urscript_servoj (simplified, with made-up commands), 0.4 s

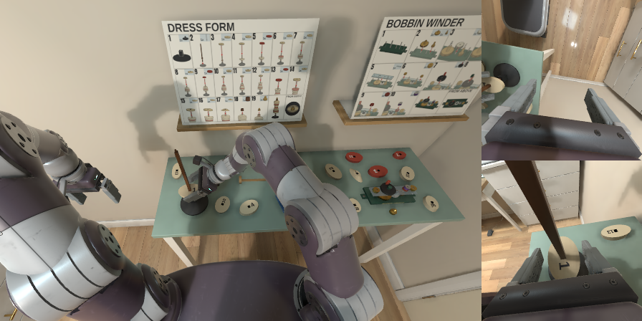R joints -26 43 28 81 -90 -48 -145, 435 175 111, -4 80 -60, 100 5 -1, 75. L joints 38 14 12 108 0 46 -38, 342 410 229, 0 0 -100, 0 100 0, 94. Torso joints 713. Base. Camera 19 -1 783, 63 -3 -78, -4 -100 0
right: servoj([-0.4480, 0.7484, 0.4957, 1.4209, -1.5699, -0.8304, -2.5241])
right: rq_move(50)
left: servoj([0.6661, 0.2446, 0.2053, 1.8935, -0.0002, 0.7989, -0.6660])
left: rq_move(0)
set_torso([0.713])
set_base([0.000, 0.000, 0.0000])

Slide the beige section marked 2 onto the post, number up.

right: servoj([-0.3834, 0.6952, 0.5099, 1.4737, -1.6160, -0.8590, -2.5419])
right: rq_move(42)
set_base([0.000, 0.000, -0.0001])
